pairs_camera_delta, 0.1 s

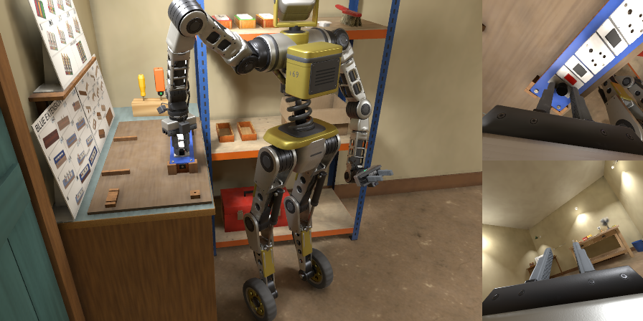R 547 57 1427, 30 -5 -95, -86 41 -29, 40. L -211 -39 1326, 1 88 47, 78 -30 55, 31. Base. Camera 1504, -1 -88 -47

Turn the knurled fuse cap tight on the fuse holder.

R: position x=+0 y=+0 z=+0 | L: position x=+0 y=-1 z=+0 rotation rx=-0.1 ry=+0.0 rz=+0.0 | base forward=+0 left=+0 turn_left=+0.0
